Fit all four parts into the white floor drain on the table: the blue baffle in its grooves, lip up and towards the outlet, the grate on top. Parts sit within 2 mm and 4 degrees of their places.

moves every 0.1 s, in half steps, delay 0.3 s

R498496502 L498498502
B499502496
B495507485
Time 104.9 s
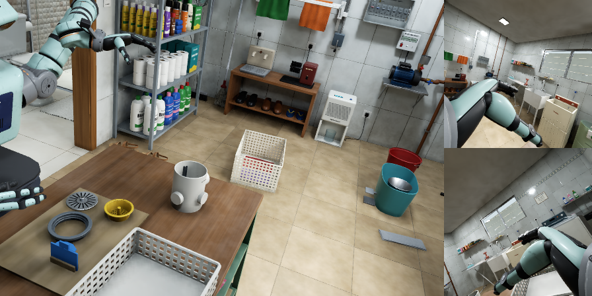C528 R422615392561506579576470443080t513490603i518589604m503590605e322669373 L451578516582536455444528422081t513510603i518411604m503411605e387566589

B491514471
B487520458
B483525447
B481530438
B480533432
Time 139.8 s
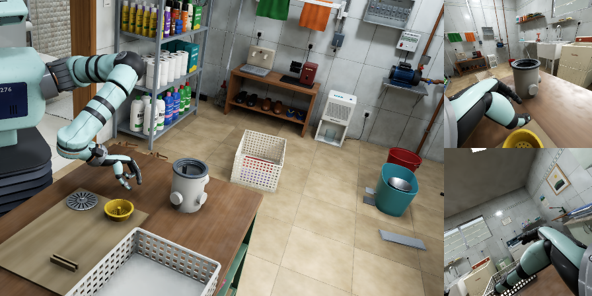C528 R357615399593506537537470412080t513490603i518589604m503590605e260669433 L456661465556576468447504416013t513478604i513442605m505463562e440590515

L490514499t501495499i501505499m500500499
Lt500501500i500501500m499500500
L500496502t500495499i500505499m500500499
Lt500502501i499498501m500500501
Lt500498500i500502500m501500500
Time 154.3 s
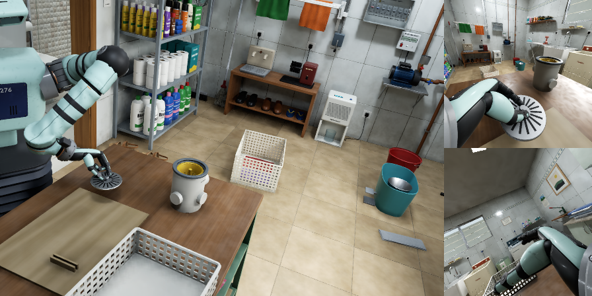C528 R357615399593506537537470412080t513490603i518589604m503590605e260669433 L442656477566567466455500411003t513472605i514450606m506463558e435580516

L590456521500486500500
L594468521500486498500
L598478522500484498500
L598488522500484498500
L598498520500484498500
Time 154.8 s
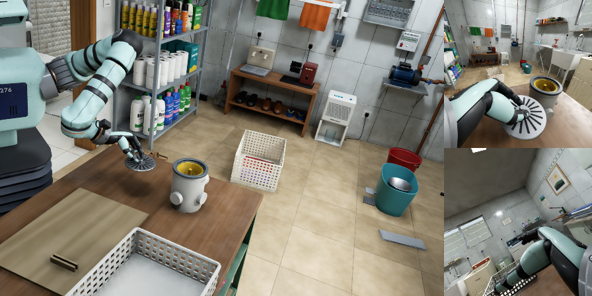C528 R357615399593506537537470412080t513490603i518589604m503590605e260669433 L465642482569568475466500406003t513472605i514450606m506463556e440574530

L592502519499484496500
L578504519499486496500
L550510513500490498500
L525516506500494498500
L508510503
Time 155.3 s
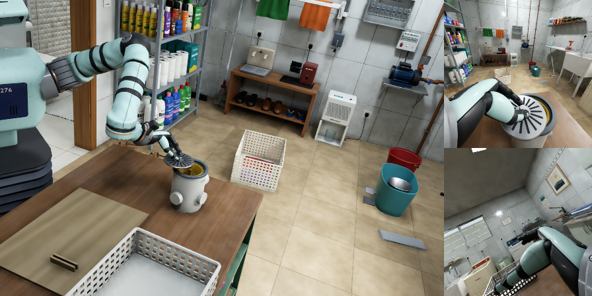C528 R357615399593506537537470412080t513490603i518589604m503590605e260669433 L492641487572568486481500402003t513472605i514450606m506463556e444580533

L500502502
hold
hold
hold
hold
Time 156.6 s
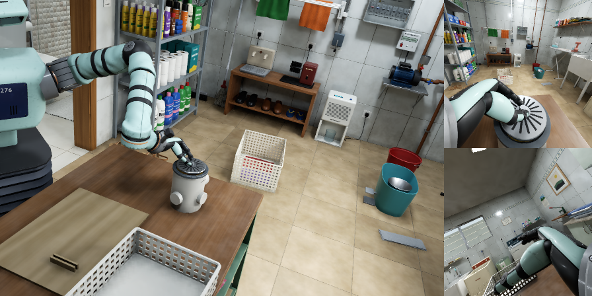C528 R357615399593506537537470412080t513490603i518589604m503590605e260669433 L497646488574566489485500401003t513472605i514450606m506463556e445583532

L500504502
L498504502
hold
hold
hold
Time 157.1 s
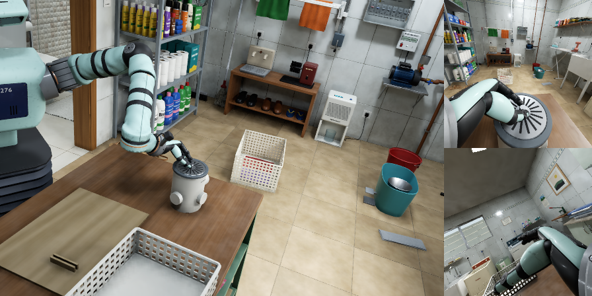C528 R357615399593506537537470412080t513490603i518589604m503590605e260669433 L497648488574566489485500401003t514472605i514450606m506463556e446584531

Lt501497499i500504499
Lt499500500i500501500
Lt500501500i500499500
L500500502t500502500i500498500
Lt500502500i500497500
Lt500503500i500497500
Lt499508500i499491500m500500502
L501498504t499509500i499490499m500501503
Lt498509500i498491499m500501503
Lt498507499i499494499m500500504
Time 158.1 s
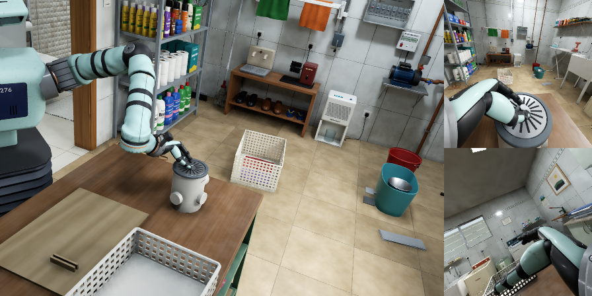C528 R357615399593506537537470412080t513490603i518589604m503590605e260669433 L497648488574566489485500401008t514476605i514447606m506463556e446584531

L500490502i499497499
L498474502t499499500i500498500m500499503
L490450503t500491500i501505500m500500501
L473430506t501485498i501510499m500500498
L459424508t500498501i500502501m499500500
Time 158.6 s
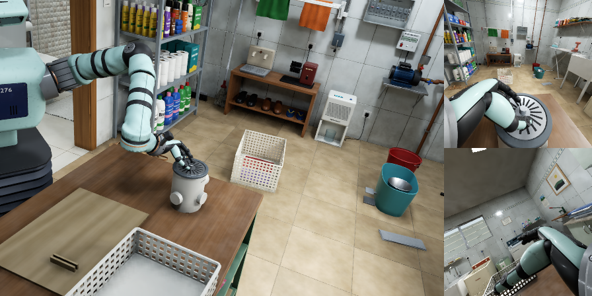C528 R357615399593506537537470412080t513490603i518589604m503590605e260669433 L497646488574566489485500401022t513485604i512437604m506464562e445583532

L451426511t500499500i500500501m500500501e478458515
L457438510t499506501e482466513
L471456506t500503500
L482474505
hold
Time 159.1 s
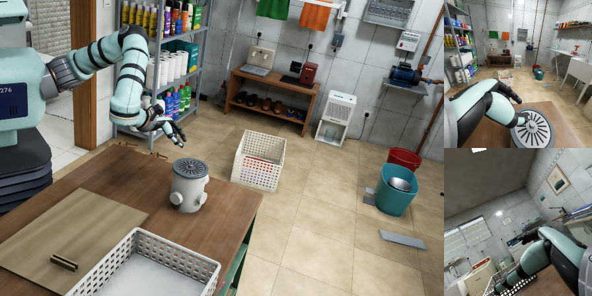C528 R356615399593506537537470412080t513490603i518589604m503590605e260669433 L487627490574566488484500401012t513477604i513441605m505464562e440571537

hold
hold
hold
hold
hold
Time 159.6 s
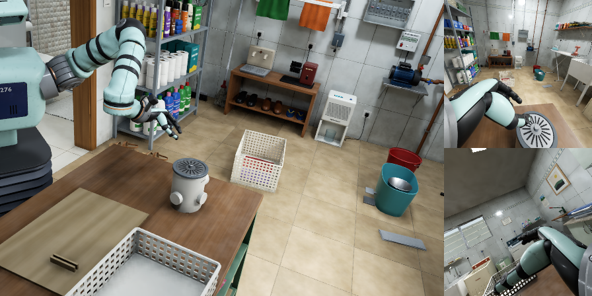C528 R357615399593506537537470412080t513490603i518589604m503590605e260669433 L485624490574566489485500401015t513480604i513441605m506464562e438568538

hold
hold
hold
hold
hold
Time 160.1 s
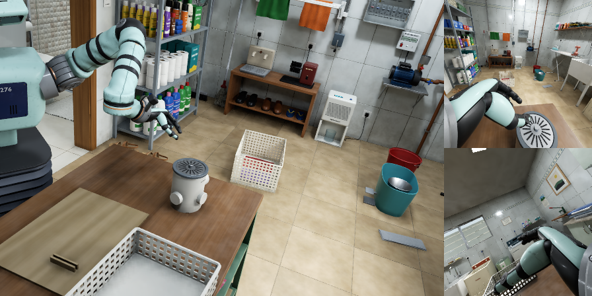C528 R357615399593506537537470412080t513490603i518589604m503590605e260669433 L485624490574566489485500401015t513480604i513441605m506464562e438568538

hold
hold
hold
hold
hold
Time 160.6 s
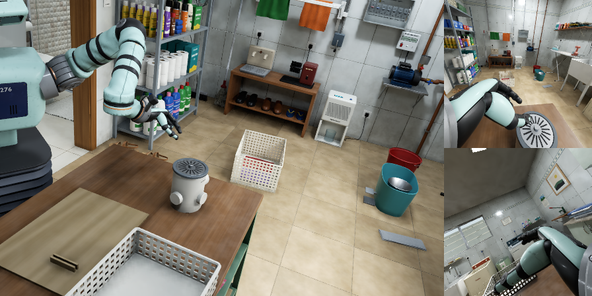C528 R357615399593506537537470412080t513490603i518589604m503590605e260669433 L485624490574566489485500401015t513480604i513441605m506464562e438568538

done
